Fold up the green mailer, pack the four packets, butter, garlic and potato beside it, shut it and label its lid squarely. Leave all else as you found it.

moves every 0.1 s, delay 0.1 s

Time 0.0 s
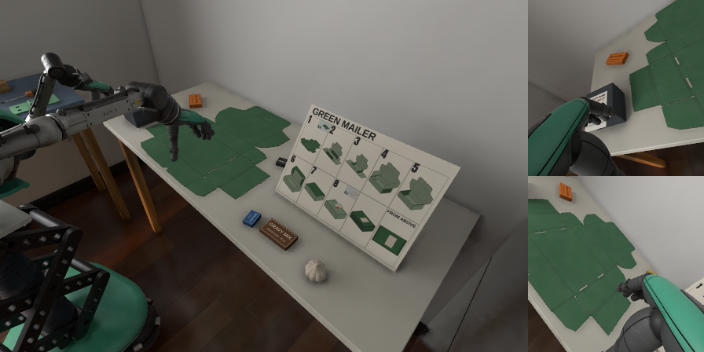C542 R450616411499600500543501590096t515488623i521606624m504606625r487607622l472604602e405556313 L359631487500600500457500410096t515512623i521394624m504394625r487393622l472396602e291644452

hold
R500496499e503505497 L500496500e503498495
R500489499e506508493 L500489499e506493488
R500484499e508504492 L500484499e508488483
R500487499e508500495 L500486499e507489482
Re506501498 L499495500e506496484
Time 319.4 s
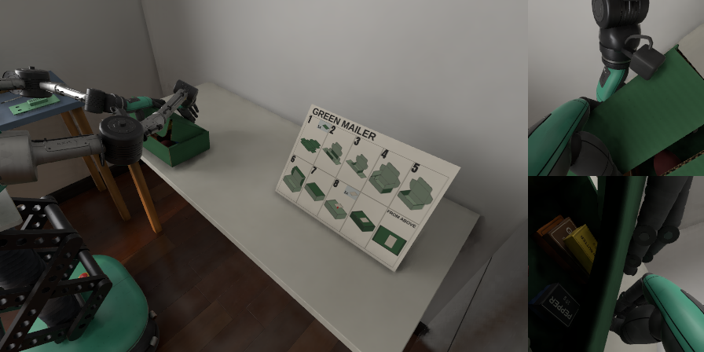C542 R428652504526593528430498571000t515544624i521552626m505550625r488550622l472553609e416601395 L403641481523594525437534430096t515516621i521390622m504389624r487391621l472395602e301609493

L503510505489500509500t502472506i500506502m500507501r500503501l500501500
L504508506490500509500i500506502m500507501
L503509506491499509500t502474505m500507502
L503510505492499508500t500479504i500506502
L501512504493500507500t500488502m500507503
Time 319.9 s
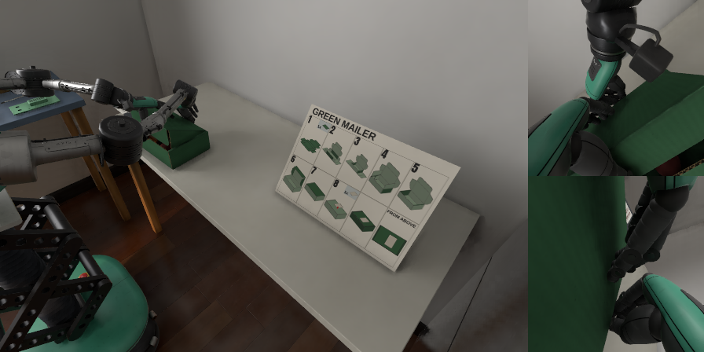C542 R428652504526592528430498571000t515544624i521552626m505550625r488550622l472553609e416601395 L404642482512598513434518427094t516500626i521392623m504391624r487393621l473399604e303608492

Lt500492501i500507503
Lt500495501i500508503m501509504
Lt499497500i500509503m501510503
Lt499499500i501509503m501510503r501501501
Lt499499500m501510503r501501501
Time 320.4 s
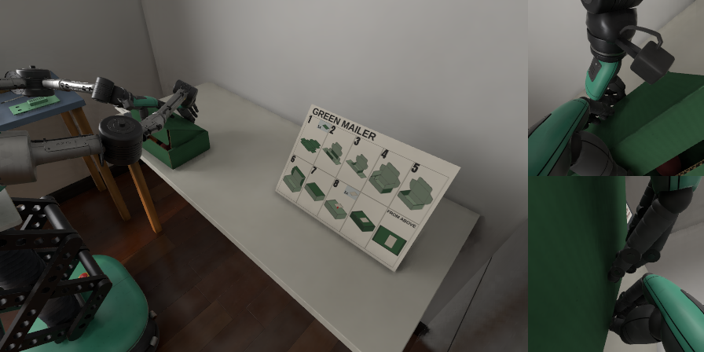C542 R428652504526592528430498571000t515544624i521552626m505550625r488550622l472553609e416601395 L404642482512598513434518427096t516504625i521393624m504392624r487393621l473399604e303608492

Lt499499500i501509503m501510503
Lt499499500m501510503
Lt499498500m501510503
Lm501510503
hold
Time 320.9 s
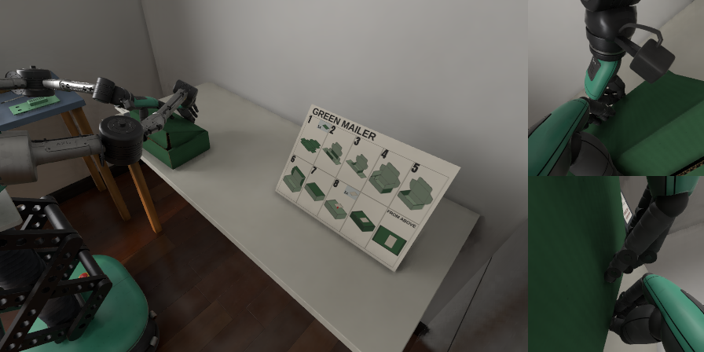C542 R428652504525593528430498571000t515544624i521552626m505550625r488550622l472553609e416601395 L404643482511599512434517427096t515513622i521396625m504394626r488394622l473399604e303608492

Lr499499499
Lt500492502
Lt500491502
Li500505501
Lt500491502i500504501
Lt500493502m500508502
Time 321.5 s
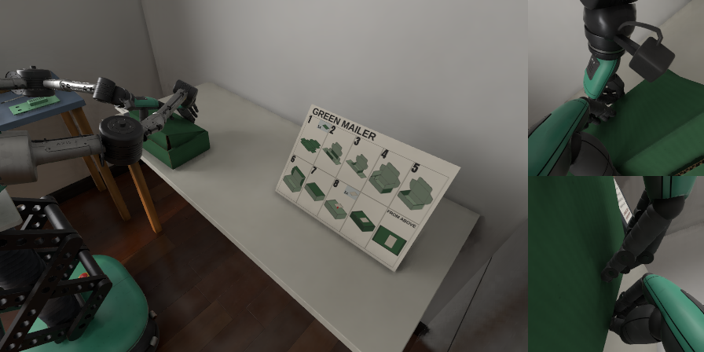C542 R428652504526592528430498571000t515544624i521552626m505550625r488550622l472553609e416601395 L404643482511599512434516427096t515511623i521396625m504394626r487393621l473398604e303608492

Lt499495501
Lt499496500i499504501
Li499503501
hold
Lt500497501
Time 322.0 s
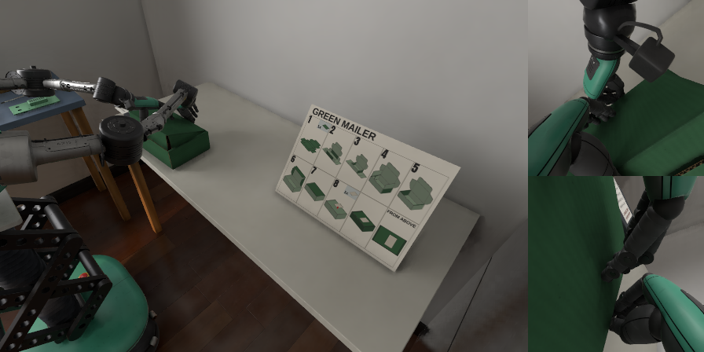C542 R428652504526593528430498571000t515544624i521552626m505550625r488550622l472553609e416601395 L404643482511599512433516427096t515511622i521396625m504394625r487393621l472398604e303608492

hold
Li500502500
Li500503500
hold
Li500504501m500507501
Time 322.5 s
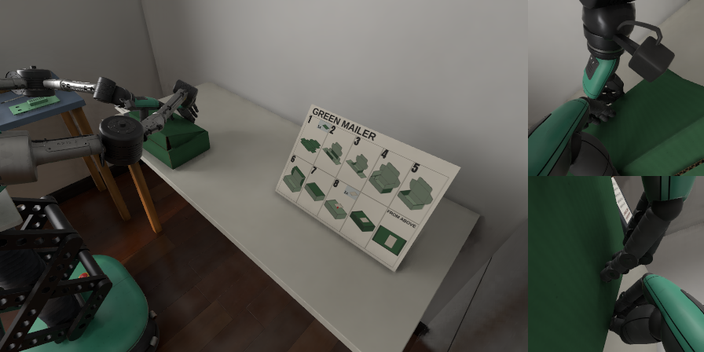C542 R428652504526592528430498571000t515544624i521552626m505550625r488550622l472553609e416601395 L404643482510599512433516427096t515514622i521396624m504394625r487393621l472398603e303608492

Lt499494501i500505502
Li500507502
Li500509502
Li500510502
Li500511503m500507502
Lt499495501i500512503
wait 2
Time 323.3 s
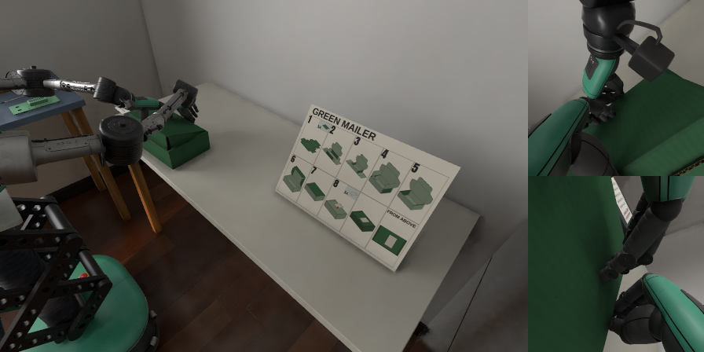C542 R428652504526593528430498571000t515544624i521552626m505550625r488550622l472553609e416601395 L404643482511599512434516427096t515512622i521397625m504394626r487393621l472397603e303608492

hold
Lm500506502
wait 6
Lm501505502
hold
hold
hold
hold
hold
L501506503495499504500
L502504504495498505500
L502503504494498505500
L502503504494498505500m500504501
L501505503495499505500
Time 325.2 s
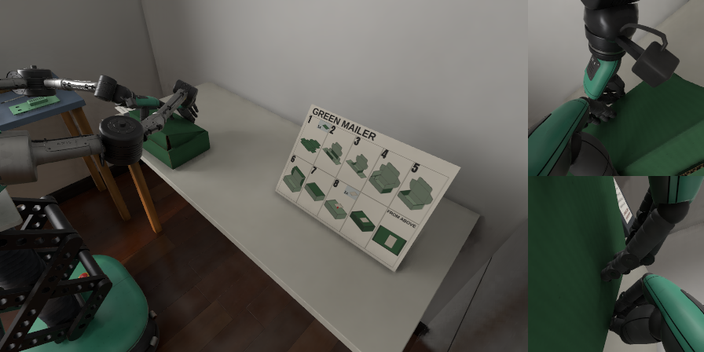C542 R428652504526592528430498571000t515544624i521552626m505550625r488550622l472553609e416601395 L404642482509599509435513425096t514513622i521398625m505395626r487393621l472397603e305607492

L500506501495499505500t501495502
L498507500495499505500m499504501
L497508499495499506500t502494502m499504501
L497508498t502493502
hold
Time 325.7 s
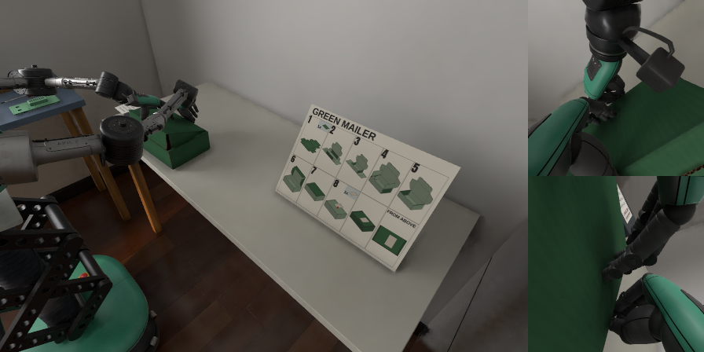C542 R428652504525593528430498571000t515544624i521552626m505550625r488550622l472553609e416601394 L404642482506600507435509425096t514513622i521397625m505393625r487393621l472397603e305607492

Lt502496501i499512503m498505501
Lm498506501
hold
Li499513503
L498508501496499504500m499507501
Lt502497501
Lm499508501
hold
Lt502496501
Lm499508502
Lm498509502
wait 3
Lm499510502
hold
hold
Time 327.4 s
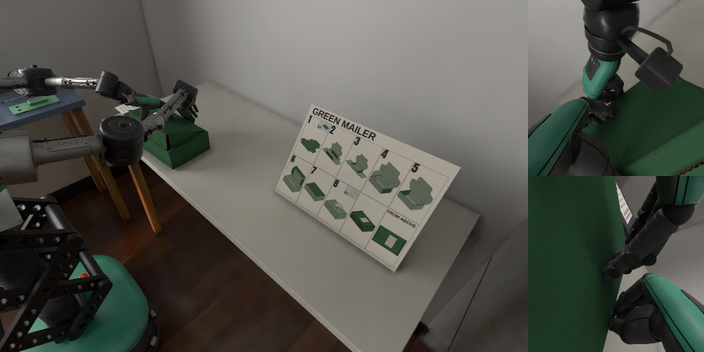C542 R428652504525593528430498571000t515544624i521552626m505550625r488550622l472553609e416601394 L404642482506600506434508425096t516512623i521396625m504393625r487393621l472397603e305607492

hold
Lm499511502
hold
hold
hold
Lm499512502
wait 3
Lm499513502
Lm499513501
Lt501496500
hold
hold
L498508500t500496502m499513502
Lt500496502
Lt500494502
Lt500493502i500510502
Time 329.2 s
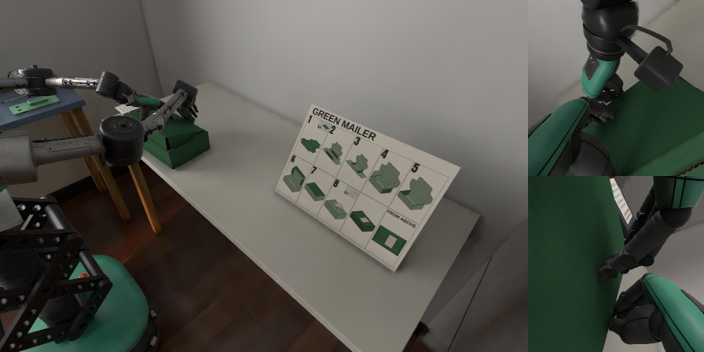C542 R428652504525593528429498571000t515544624i522552626m505550625r488550622l472553609e416601394 L404642481505600506435508425096t516515622i521399625m503395625r487393621l472397603e305607492

hold
Lt499494501m500511502
hold
Lm500511502
hold
Lm500510501
Lt498496501
hold
hold
Lm500509502
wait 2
Lm500508501
Li499510502
L497505500
L494503498
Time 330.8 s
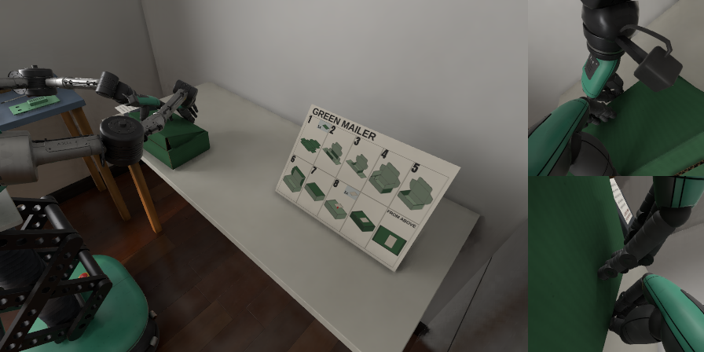C542 R428652504525593528429498571000t515544624i522552626m505550625r488550622l472553609e416601394 L404642481505600506435507424096t515512622i521399625m504395625r487393621l472397603e306607492

L493502496497501503500e496497502
L492502495
L493502494497500502500m500505501
L495502494497500502500t500502500m500501501
L496503495t501504500i500503501m500497500
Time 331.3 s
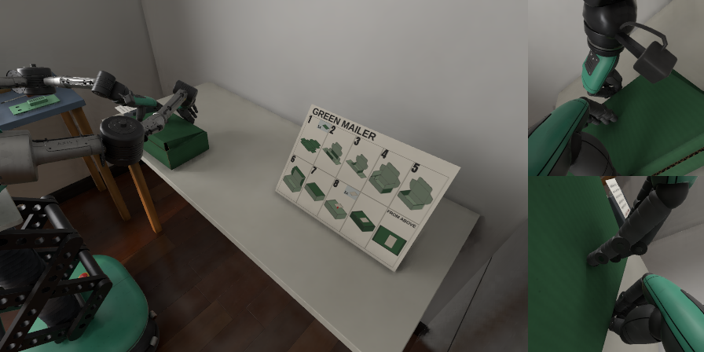C542 R428652504525593528429498571000t515544624i522552626m505550625r488550622l472553609e416601394 L401642479503600503434505425091t514509623i520406627m504400626r487393621l472397603e304607492

L496504495498500502500i500502501m500497500
L497503496i500501500m500496499
Li501502500m500497499
Li501501500
L499502499i501501500
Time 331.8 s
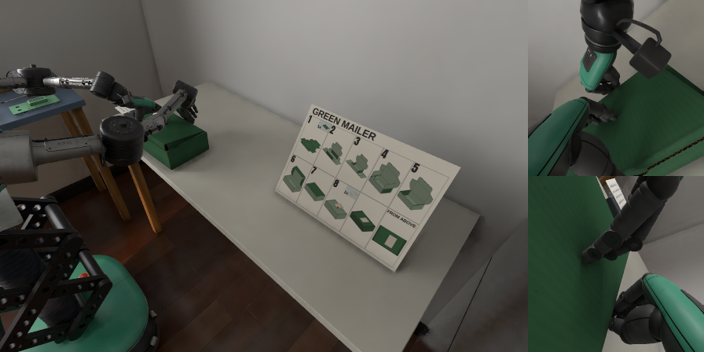C542 R428652504525593528429498571000t515544624i522552626m505550625r488550622l472553609e416601394 L400643478502600502434503425096t515512623i521401626m504394625r487393621l472397603e304607492

Lm500499500
hold
hold
hold
hold
Li500503501
hold
Li500504501
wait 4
Li501503500
hold
hold
Li500503501
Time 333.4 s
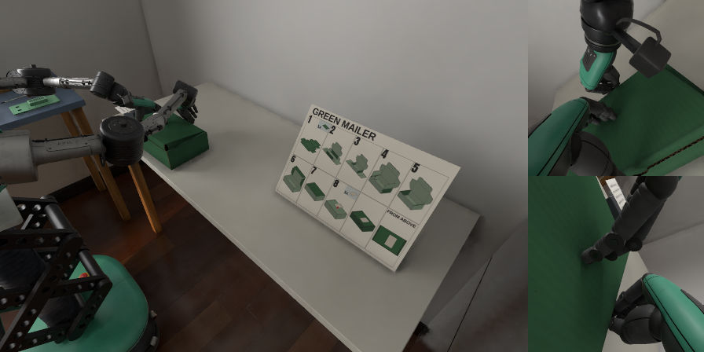C542 R428652504525593528429498571000t515544624i522552626m505550625r488550622l472553609e416601394 L400643478502600502434503424096t515512623i521402626m504393625r487393621l472397603e304607492

Li500504501m500501500
Li500505501
Li500506502
Li500507502
Li500506501
Li500505501
Li500503500
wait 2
Li500504501
hold
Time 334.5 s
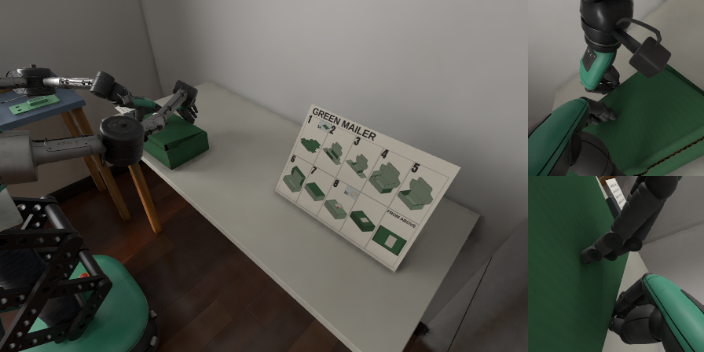C542 R428652504525593528429498571000t515544624i522552626m505550625r488550622l472553609e416601394 L400643478502600502434503425096t515512623i521402626m504394625r487393621l472397603e304607492

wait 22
R503482500502499498500 L497495496499500501500
R507465499504500497500 L494490493498500502500
R517457490504503498500 L490488488498500502500
R526461477504507501500e522485472 L488491485498501502500i500492499
R534465465503511505500e524487460 L487496483i500489498
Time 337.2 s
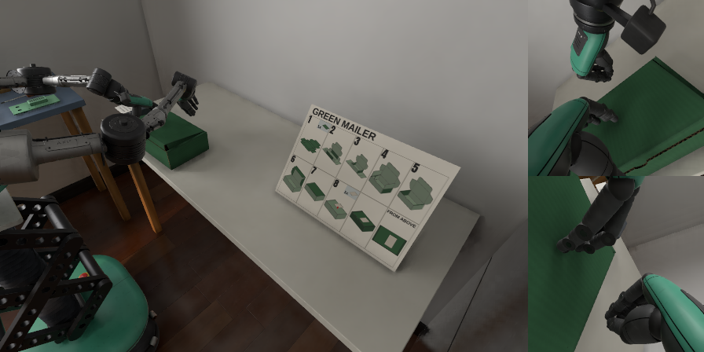C542 R433639501528590532431496572000t515544624i522552626m505550625r488550622l472553609e423595387 L397639474500600500434500425096t515512623i521406627m504394625r487393621l472397603e303606493

R538469456502514507500e522491453 L488501483498500502500i500490498
R535475449502515508500e520493447 L490507486
R529483444502516508500 L493513490498500502500
R524489440501517508500 L496517495
R520492443500516508500 L498519498
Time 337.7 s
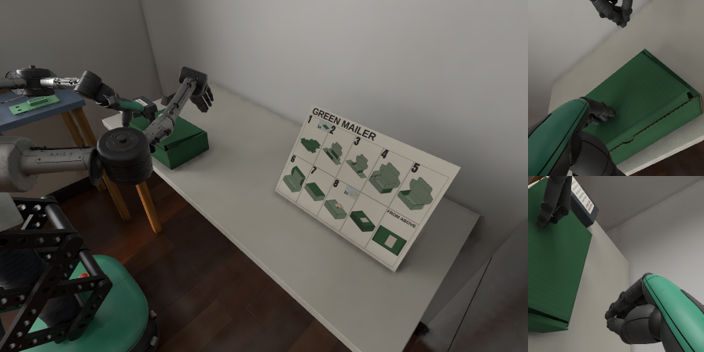C542 R450626476525592529454485588000t515544624i522552626m505550625r488550622l472553609e433592358 L391642467498600497434496425096t515512623i521395624m504392625r487393621l472397603e302609492

R512496463500510506500 L499513500
hold
hold
R500501502 L500504501m500504502
hold
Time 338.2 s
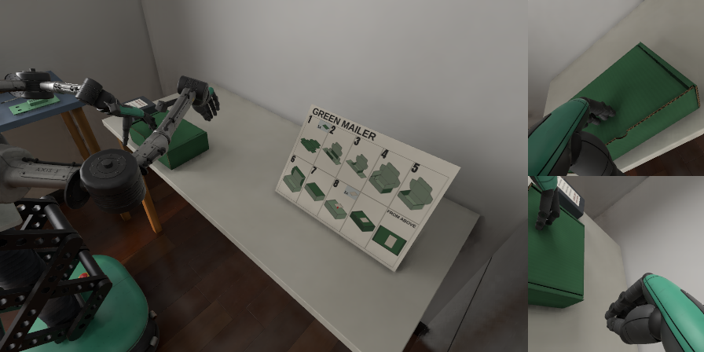C542 R454625463523594526466483592000t515544624i522552626m505550625r488550622l472553609e433592349 L391646467498600498434497425096t515512623i521395624m504392624r487393621l472397603e302610492

L500504499498500502500
hold
hold
Lm501504502
Lm501505502
L499505500
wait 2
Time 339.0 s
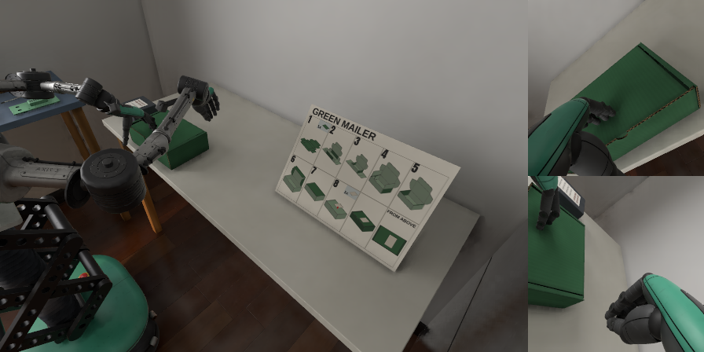C542 R454625463523594526466483592000t515544624i522552626m505550625r488550622l472553609e433592349 L391646467498600498434497425096t515512623i521395624m504392625r487393621l472397603e302610492

Lm500505501
L500505500m500506501
hold
hold
hold
hold
hold
hold
Lm501506502
hold
hold
hold
Lm500507502
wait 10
Lm501507502
hold
hold
Lm500508502
hold
hold
hold
hold
hold
hold
Lm501508501
hold
hold
hold
hold
R499500500 L499484500498500501500e502490503
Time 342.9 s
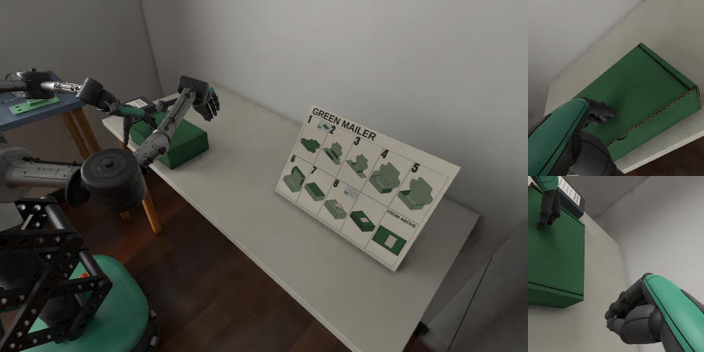C542 R454625463522594526466483592000t515544624i522552626m505550625r488550622l472553609e433592349 L392646467498600498434497425096t515512623i521395624m504394625r487393621l472397603e302610492

R495501498500499501500t502510496i499492497m500498499r500501500 L498465503499501500500t500498501i500507501m500508501r500504500l500503502e503482506
R481503491499496503500t501502498i499499499m499504500r499506501l499505501 L497460514503503496500t500492501i500512501m499506499r500509500l500507504
R466505483498493506500t501488500i500511500m499512500r500511500l499511501e499499482 L495472523507505492500t500488501i500514501m499508499r500513500l500510505
R454506478498491508500t500478501i501519500m500517501r500520500l500519500 L492482532510507488500t500487501i500512500m500511500r500513500l500510504
R447508476498490509500t500479501i500518500m500518500 L491488537511508486500i500512500m500512500r500513500l500510503
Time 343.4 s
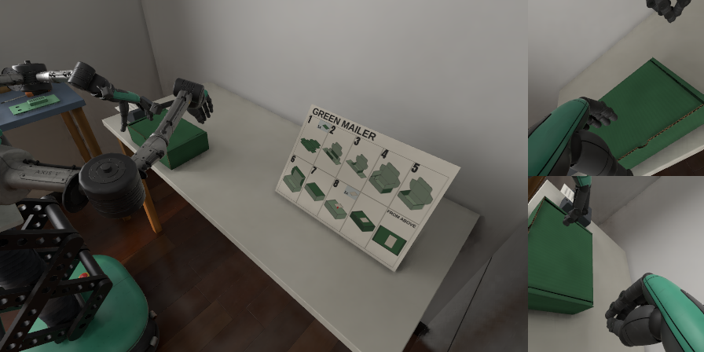C542 R444626458515595526461482590004t515539623i522557626m504557625r488559622l471561610e433592342 L390632474506600504431507428081t515503624i521409625m504407625r487404621l472405607e294603496

R444510475497489510500m500512500l501510499 L490492539512508485500i500504500m500506500r500512500l500508501
R445509474497489510500r500504500l501505500 L490492539512508485500t500497498i500504500m500505500r500506500l500505500
R445509474497489510500e495500481 L489493538512508485500t500492499m500503500r500503500
R444510474497489510500l500501500e495500483 L489493538513509485500t500499500m500502500r500501500l500501500
R444510474497489511500e495501485 L489493538513509484500t500494500i500505499m500504499
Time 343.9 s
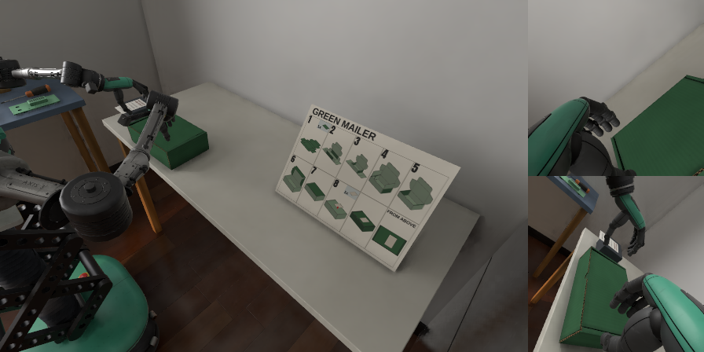C542 R415631445495597523448478582036t515521624i521572626m504573625r488573622l473576610e430593331 L386627495534591523427541445059t515492624i521418625m504417625r487417621l472416609e267601497

R448509476497490510500 L489495535511508485500t500496500i500501500m500501500
R467505485498493506500 L493497522507505491500t500495500i500501500m500501500
R487503495499497503500 Lt500499500i500498501m500499501
L501500501i500499500m500499500
R501500500
